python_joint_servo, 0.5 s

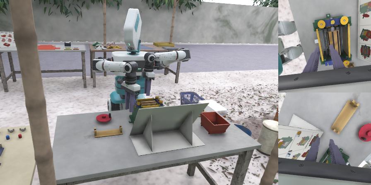R joints 103 14 -92 49 -82 99 101, 599 -140 197, 0 0 -100, -91 -42 0, 32. L joints 116 20 -96 101 115 -88 -9, 389 35 205, 0 0 -100, 100 3 0, 33. Torso joints 290. Base. Camera 1664 -390 748, -89 26 -37, 25 97 5
right.servo_j([1.799, 0.242, -1.598, 0.859, -1.425, 1.737, 1.764])
right.gripper.move(0.032)
left.servo_j([2.027, 0.348, -1.677, 1.771, 2.001, -1.541, -0.149])
left.gripper.move(0.033)
torso.move(0.290)
base.move(0.000, 0.000, 0.000)

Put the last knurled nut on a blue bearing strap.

right.servo_j([1.799, 0.242, -1.598, 0.859, -1.425, 1.736, 1.764])
right.gripper.move(0.031)
left.servo_j([2.082, 0.709, -1.739, 2.051, 1.992, -1.551, -0.001])
left.gripper.move(0.041)
